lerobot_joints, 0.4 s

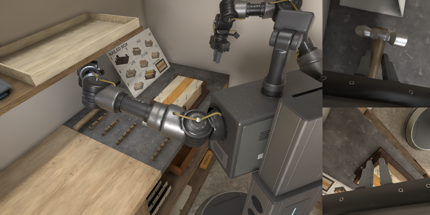R joints 127 10 -108 83 -77 34 67, 562 -88 1001, 8 7 -99, -99 -11 -9, 14. L joints 113 53 -123 60 -59 36 -127, 642 517 875, 32 -34 -88, -79 -62 -5, 24. Torso joints 569. Base. Camera -435 490 1589, 76 -19 -62, -30 -95 -9
{"right_j1.pos": 126.6, "right_j2.pos": 9.7, "right_j3.pos": -108.4, "right_j4.pos": 83.3, "right_j5.pos": -77.4, "right_j6.pos": 33.7, "right_j7.pos": 66.6, "right_grip.pos": 12, "left_j1.pos": 112.9, "left_j2.pos": 52.8, "left_j3.pos": -123.3, "left_j4.pos": 59.5, "left_j5.pos": -58.8, "left_j6.pos": 36.5, "left_j7.pos": -126.8, "left_grip.pos": 22, "t1.pos": 569.4, "forward.pos": 0.0, "left.pos": 0.0, "turn_left.pos": 0.0}

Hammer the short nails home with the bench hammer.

{"right_j1.pos": 126.6, "right_j2.pos": 9.9, "right_j3.pos": -108.3, "right_j4.pos": 83.5, "right_j5.pos": -77.4, "right_j6.pos": 33.5, "right_j7.pos": 66.7, "right_grip.pos": 12, "left_j1.pos": 120.0, "left_j2.pos": 71.4, "left_j3.pos": -117.2, "left_j4.pos": 91.7, "left_j5.pos": -54.3, "left_j6.pos": 13.6, "left_j7.pos": -124.9, "left_grip.pos": 0, "t1.pos": 569.5, "forward.pos": -0.2, "left.pos": 0.0, "turn_left.pos": 0.0}
